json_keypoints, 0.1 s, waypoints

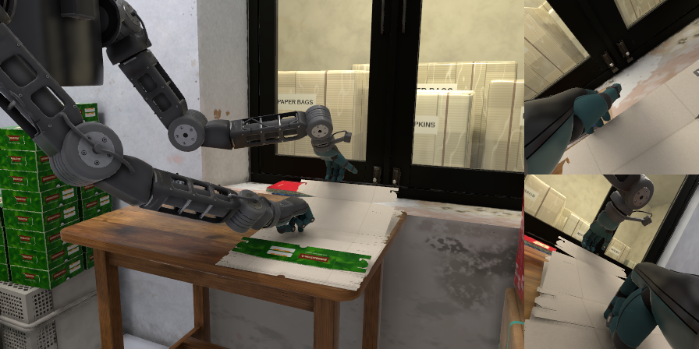R 517 255 13, 27 54 -80, 55 59 59, 0, tips 21 44 80, 17 48 124, 6 43 74, -10 40 66. L 583 484 77, 0 0 -100, -21 -98 0, 0, tips 64 -96 80, 23 -80 105, 5 -83 111, -13 -78 106. Camera 671 -836 383, -22 95 -20, 97 22 0
{"right": {"points": [485.1, 189.6, 108.3, 511.7, 248.6, 6.8, 522.7, 260.4, 18.6], "thumb": [21.2, 44.4, 80.3], "index": [17.2, 48.4, 124.3], "middle": [6.4, 43.3, 74.3], "ring": [-10.1, 40.4, 66.0]}, "left": {"points": [582.3, 484.1, 197.0, 580.8, 474.2, 77.0, 585.0, 493.8, 77.0], "thumb": [64.0, -95.6, 79.8], "index": [23.0, -80.3, 104.9], "middle": [4.8, -83.0, 111.0], "ring": [-13.2, -78.4, 105.8]}}

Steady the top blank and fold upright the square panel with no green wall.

{"right": {"points": [483.3, 187.5, 102.3, 510.8, 245.2, 0.2, 521.8, 257.2, 11.9], "thumb": [21.4, 44.5, 81.0], "index": [19.1, 37.5, 119.7], "middle": [6.6, 43.1, 74.3], "ring": [-10.1, 40.5, 66.0]}, "left": {"points": [571.3, 454.4, 250.9, 569.1, 444.6, 130.9, 573.4, 464.1, 130.9], "thumb": [63.9, -95.7, 79.7], "index": [22.8, -80.8, 105.3], "middle": [4.7, -82.9, 111.4], "ring": [-13.2, -78.2, 105.8]}}
